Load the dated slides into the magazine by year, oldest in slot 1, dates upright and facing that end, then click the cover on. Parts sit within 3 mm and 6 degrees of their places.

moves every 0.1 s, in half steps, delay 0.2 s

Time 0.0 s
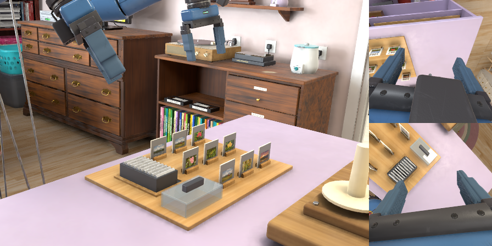C517 R474537426555583486518472406094e370513459 L518544543521598496580485557094e431514552

hold
R500506500 L500506500
R500520500e500518500 L500520500e500518500
R498536501e500536500 L500534500e500536500
R498542501e500544500 L500540500e500544500
R500536500e502542499 L500536500e502542499
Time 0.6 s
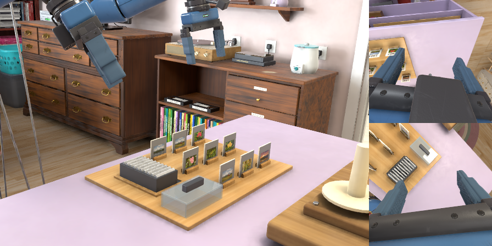C517 R474541426554583486518472406094e370517459 L518548543521598496580485557094e431518552

R500524500e502530499 L500524500e502530499
L500508500
hold
hold
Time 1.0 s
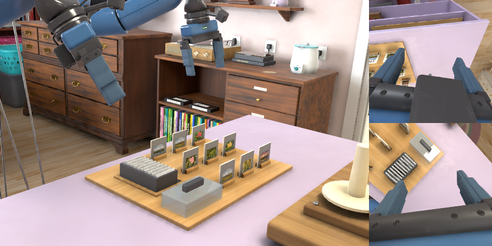C517 R474547426554583486518472406094e370524459 L518553543521598496580485557094e431525552

hold
hold
R495500491500502500500 L495502491501518497500
R491500482500504500500 L490502481503538494500
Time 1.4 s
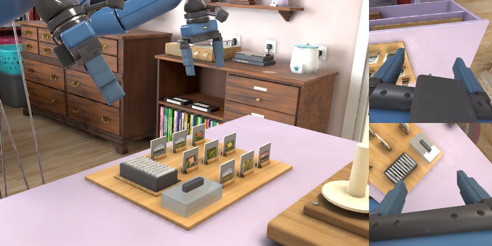C517 R474547426555583486518472406094e370523459 L518553543521598496580485557094e431524552

R485500472500506500500 L485502472506556490500
R480498463499508498500 L479502466509568486500
R476498459499510498500 L477502460509578484500
R472498456500512500500 L476504459510582481500
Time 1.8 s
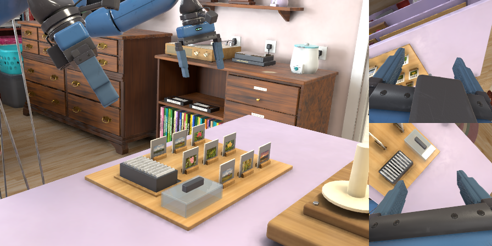C517 R471547420554582483514471405094e368524458 L515554537526596491595477521094e426526552

R472498456500512500500 L477504458512582480500
R473498458499512498500 L477504456514582479500
R470500457499512498500 L477504456515582476500
R469500458500510500500 L476504459514582475500
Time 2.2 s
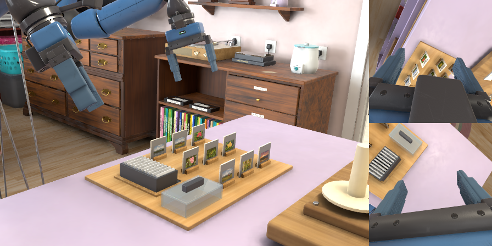C517 R464546409553582478504471404094e366524457 L509555527532593481580463453094e417527553

R469498460498510501500 L475502457515580472500
R469498460497512499500 L477502456515578472500
R468498461499512498500 L477504456516578471500
R466498461500512500500 L476504459517576468500
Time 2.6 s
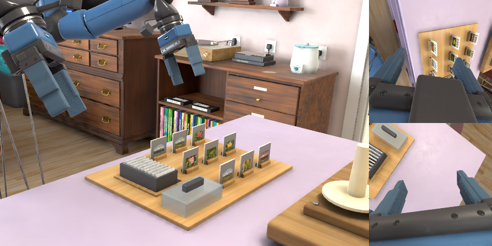C517 R458546401552581473497471404094e363525456 L504556518536589472537458417094e409527554

R466498461500512500500 L475502457518574466500
R465498464500510500500 L475502457517574464500
R467498468499510498500 L475502457517572464500
R472498472497510499500 L476502459516568462500
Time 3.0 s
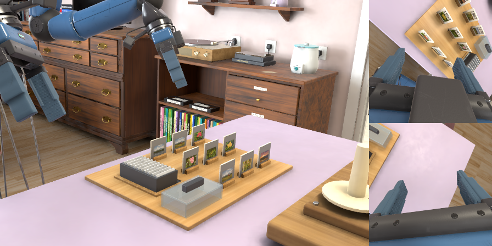C517 R451546393549581469489471405094e361525456 L499556509539584461475469408094e403527556

R484498483 L478502462515560465500
R495500496 L481502469514550470500
R500500500 L488502477510538476500
L492502484507526483500
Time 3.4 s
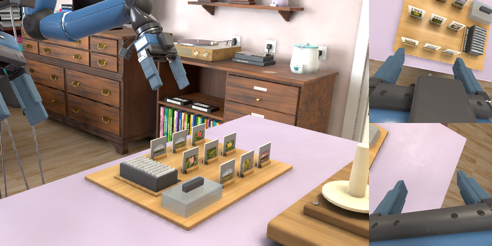C517 R447546389549581466485470406094e360525456 L494557500541578453432492427094e398526559

L495500491504514491500
hold
hold
hold
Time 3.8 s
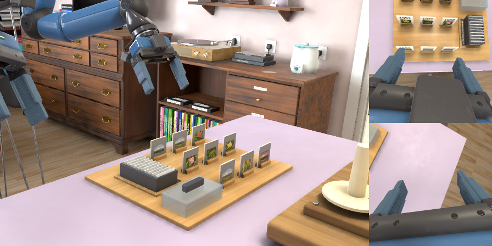C517 R447546389548581466485470406094e360525456 L493557498541577450423500437094e397526560

L507512492501496502465
L517526482501492502500
L529542469502486504500
L537554462505482504500
L536556461505482504500
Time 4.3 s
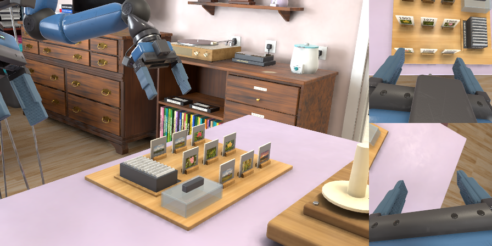C517 R447545389548581466485470406094e360525456 L497563494542578454427499432094e402527558

L530552466505484504500
L518540479
L507528492
L500514500
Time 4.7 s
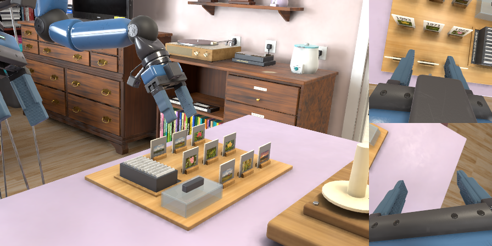C517 R447546389548581466485470406094e360525456 L503574487545580461434500425059e410527554

hold
hold
hold
L502520499
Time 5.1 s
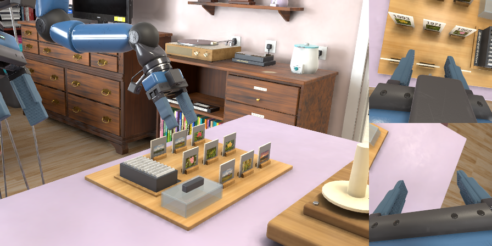C517 R447546389548581466485470406094e360525456 L503576487545580461434500425059e410527554

L503538501500498500488
L501528502
L500508500
hold
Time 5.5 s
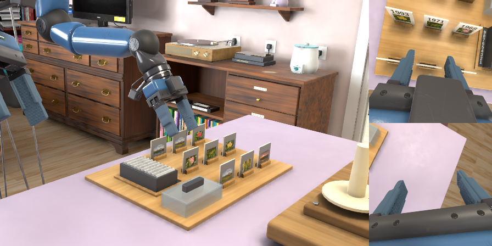C517 R447546389548581466485470406094e360525456 L504581487545580461435500424050e410527553

hold
hold
L500500500500500500496
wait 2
L500480500
L499460498
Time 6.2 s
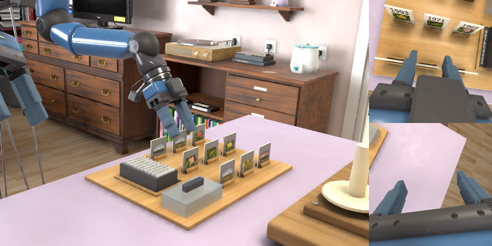C517 R447546389548581466485470406094e360525456 L504581487545580461435500424049e410527553

L494438494504500498500
L488428482504500495500
L470444452506500494500
L454470427508500494500
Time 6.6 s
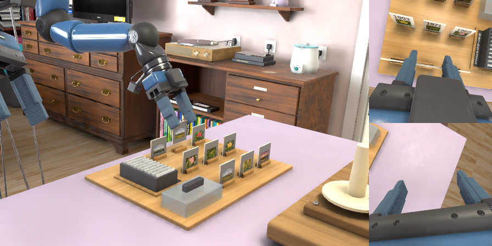C517 R447546389548581466485470406094e360525456 L503571486546580462435502424049e410527553

L447486413508502494500
L448492410506502494500
L446494411506500494500
L448498415506500494500
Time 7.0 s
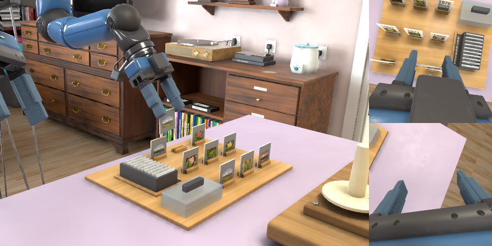C517 R447546389548581466485470406094e360525456 L493565470550580467435509425049e413527549

L453512425506500494500
L463524438504500495500
L477528460
L488524482502502499500
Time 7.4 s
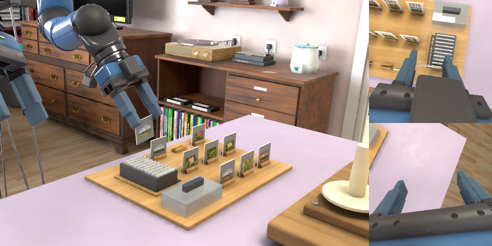C517 R447546389548581466485470406094e360525456 L483566452554579471436516425049e416526540

L494514494
hold
hold
hold
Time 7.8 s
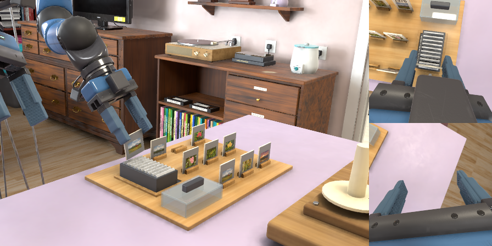C517 R447546389548581466485470406094e360525456 L480571448554579472436517425049e416525538

L500508500
L500518500501500502500
L500516500499500503500
L497508499496500505500
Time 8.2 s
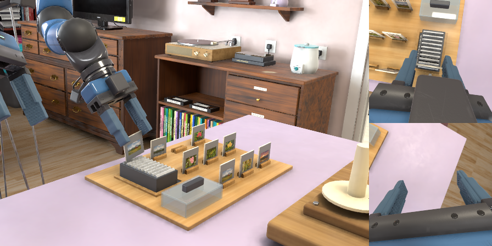C517 R447546389548581466485470406094e360525456 L480573448554579472436517425049e416525538

L499506503490500507500
L504510507486500512500
L506518506484500513500
L505524504488500511500
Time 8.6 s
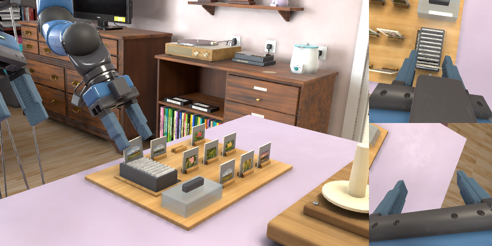C517 R447546389548581466485470406094e360525456 L480575449549580467435509425049e416526540

L503524505493500508500
L502520504
L500512500498500501500
L500504500
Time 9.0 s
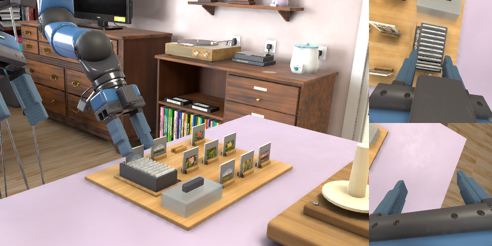C517 R447546389548581466485470406094e360525456 L481580449544581461435500424049e416526542

hold
hold
L500498500500500500510
hold
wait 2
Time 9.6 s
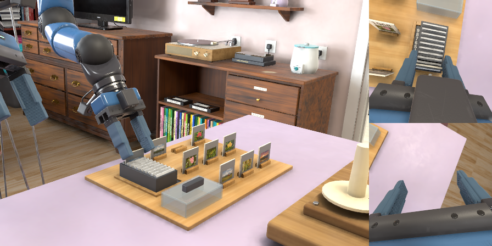C517 R447546389548581466485470406094e360525456 L481580449544581461435499424049e416526542

hold
hold
L504494503
L511484503
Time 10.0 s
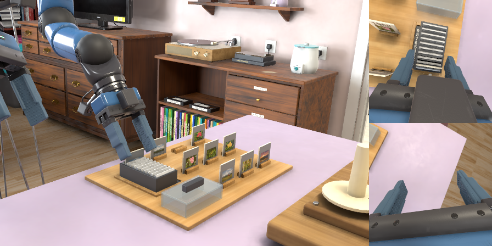C517 R447546389548581466485470406094e360525456 L481580449544581461435499424059e416526542

L528482510
L552486517499500498500
L570492522498500496500
L580494523
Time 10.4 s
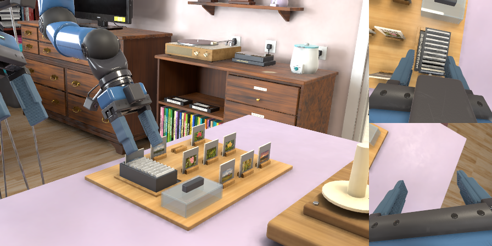C517 R447546389548581466485470406094e360525456 L488577451545580461435499424059e417526541

L580494523498500496500
L570496522
L554496517
L536496513499500498500
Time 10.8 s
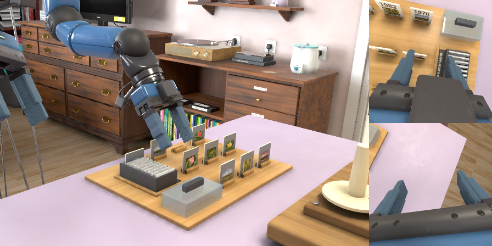C517 R447546389548581466485470406094e360525456 L504576456546579460435500424059e423525539

L522498507
hold
hold
L498498501
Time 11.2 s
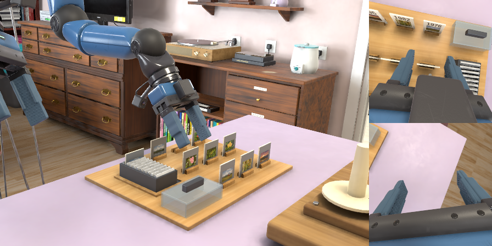C517 R447546389548581466485470406094e360525456 L510576458547578459434500424059e426524538

hold
L500510500
L499530498
L499534498501498502487
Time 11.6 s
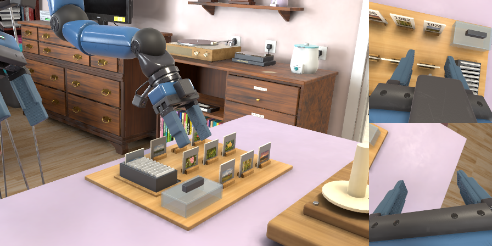C517 R447546389548581466485470406094e360525456 L510577458547578459435500424059e426524538

L500518500
L500504500
hold
hold
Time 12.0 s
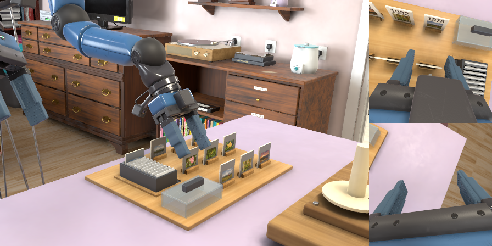C517 R447546389548581466485470406094e360525456 L510581458547579460435500424050e426524537

hold
L500500500500500500496
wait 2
L498480501
L493462499
L467458486504502495500
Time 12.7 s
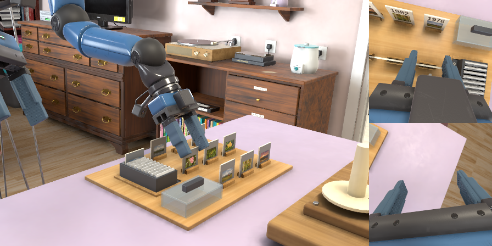C517 R447546389548581466485470406094e360525456 L510581458547579460435500424049e426524537

L437462475509500491500
L418464469510500490500
L413466465510500490500
L419478466510500490500
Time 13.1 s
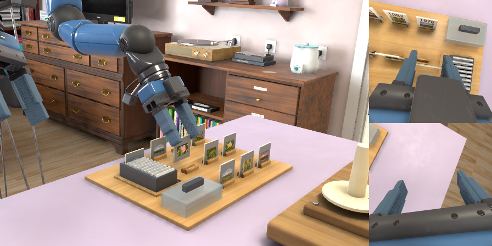C517 R447546389548581466485470406094e360525456 L498571453551578464435507424049e421525539

L430494471509500491500
L454508481506500494500
L475514491
L488510495
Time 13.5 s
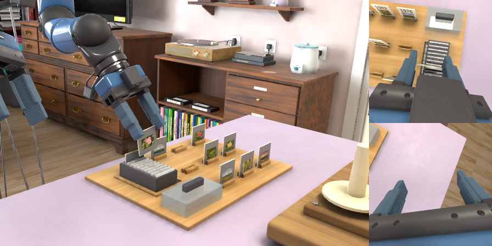C517 R447546389548581466485470406094e360525456 L484569447556577469436516425049e417525538

hold
hold
hold
L500508500503500501500
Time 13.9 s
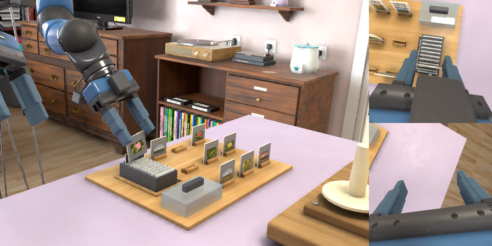C517 R447546389548581466485470406094e360525456 L482570447556577470436517425049e416525538

L500518500
L499516498499500503500
L499508498496500505500
L503506501491500509500
L506510506486500512500
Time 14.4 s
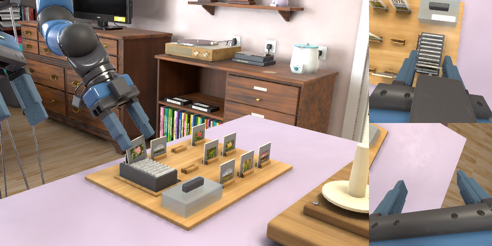C517 R447546389548581466485470406094e360525456 L481573446555578470436516425049e417525537

L504518507484500513500
L504524507488500511500
L503524505492500506500
L501520502496500502510
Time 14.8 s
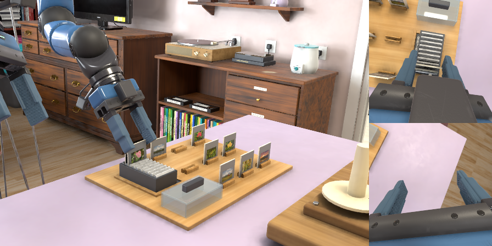C517 R447546389548581466485470406094e360525456 L482576447548579462435503424049e417526540

L500512500
L500504500
hold
hold
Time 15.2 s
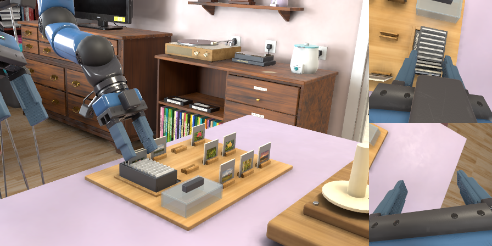C517 R447546389548581466485470406094e360525456 L483580448546579460435500424049e417526541

hold
hold
hold
L500480500
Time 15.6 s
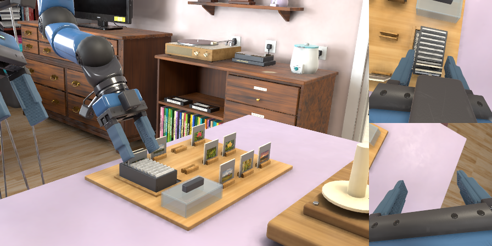C517 R447546389548581466485470406094e360525456 L483580448547579460435500424059e417526541

L505464504
L531468520
L561482538
L581494550
